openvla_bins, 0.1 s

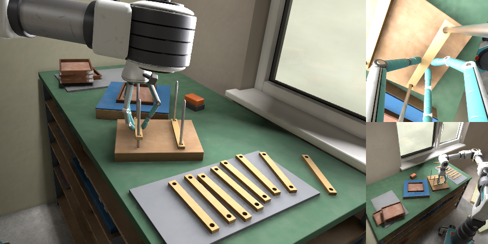R -141 11 932, -8 90 43, -99 -1 -17, 20, tips 0 -19 199, 11 9 197, -11 9 198. Base. Camera 1290, 8 -89 -44

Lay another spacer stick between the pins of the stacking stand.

128 130 129 128 128 128 7 128 128 128 128 128 128 128 127 128 128 128 128
